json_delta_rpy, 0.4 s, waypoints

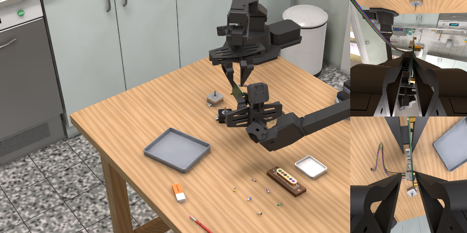R 352 -88 996, 3 1 -100, 98 -18 2, 24. L 363 -40 984, -23 -97 0, 97 -23 -1, 10. Camera 1062 1082 1907, -32 -73 -60, -90 44 -5

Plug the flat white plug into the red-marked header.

{"right": {"position": {"x": 2.0, "y": -1.1, "z": -0.1}, "rotation": {"roll": 0.1, "pitch": 0.1, "yaw": 0.5}, "grip": 0.00}, "left": {"position": {"x": -0.3, "y": -0.4, "z": -0.1}, "rotation": {"roll": 0.0, "pitch": -0.5, "yaw": 0.0}, "grip": 0.01}}
